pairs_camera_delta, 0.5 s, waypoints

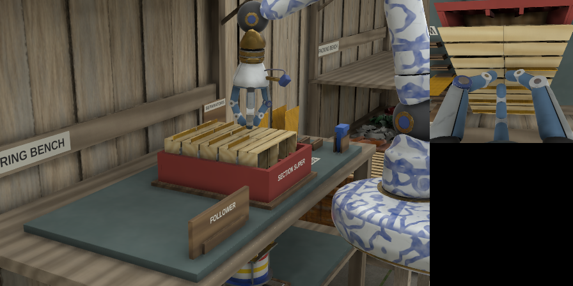R 85 -53 1428, -1 94 33, -89 14 -44, 18, tips 0 -17 147, 15 8 146, -14 8 146. Base. Camera 1373, -1 -96 -27

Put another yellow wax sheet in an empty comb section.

position x=+79 y=-51 z=+166 rotation rx=-1.3 ry=-0.3 rz=-1.4 grip=+1 thumb thumb_x=+0 thumb_y=+0 thumb_z=+0 index index_x=+0 index_y=+0 index_z=+0 middle middle_x=+0 middle_y=+0 middle_z=+0 | base forward=+0 left=+0 turn_left=+0.0
